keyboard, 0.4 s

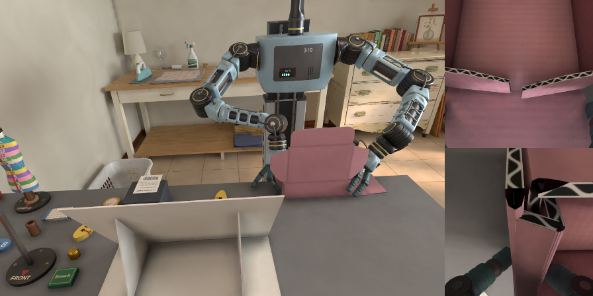R 165 555 726, 2 91 -40, 100 -2 2, 112, tips 19 -92 115, 19 95 112, -19 12 128, -19 -10 129. L 386 552 754, -69 72 -1, -1 1 100, 112, tips 18 74 127, 19 -79 124, -19 -74 125, -19 70 127. Base. Camera 1332, -3 47 88, 100 6 0

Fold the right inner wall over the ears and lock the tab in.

R> f5 s1 k8 L> x1
